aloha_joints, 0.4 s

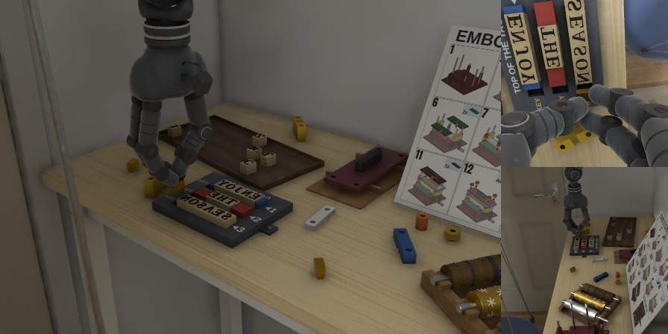R joints 72 25 -112 111 -66 -24 28, 530 -35 67, -2 2 -100, -83 56 3, 0, tips 0 -8 176, 15 14 179, -15 6 176. Torso joints 894. Base. Camera -155 -378 423, 86 28 -43, 31 -95 -2
[1.263, 0.433, -1.963, 1.933, -1.148, -0.427, 0.481, 0.00, 0.000, -0.008, 0.176, 0.015, 0.014, 0.179, -0.015, 0.006, 0.176, 0.894, 0.000, 0.000, 0.000]

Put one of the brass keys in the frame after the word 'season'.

[1.243, 0.440, -1.967, 1.910, -1.119, -0.432, 0.436, 0.00, 0.000, 0.001, 0.172, 0.015, 0.002, 0.174, -0.015, 0.003, 0.175, 0.894, 0.000, 0.000, 0.001]
